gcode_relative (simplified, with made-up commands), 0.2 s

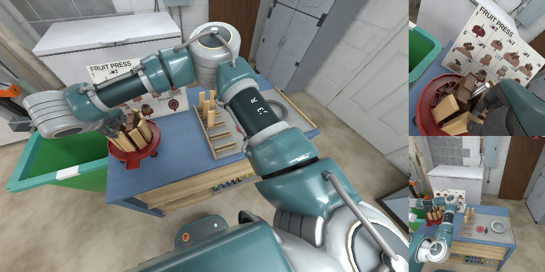R 486 181 207, 1 0 -100, 99 -13 1, 0, tips 16 36 124, 16 57 125, 7 45 63, -10 43 56, -22 42 51. Base. Head -18 55. Camera 122 -23 591, 54 -18 -82, -32 -95 0

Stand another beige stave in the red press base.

G91 G1 X2.5 Y-1.1 Z-10.8 A-0.3 B-0.1 C-0.2 S0.0
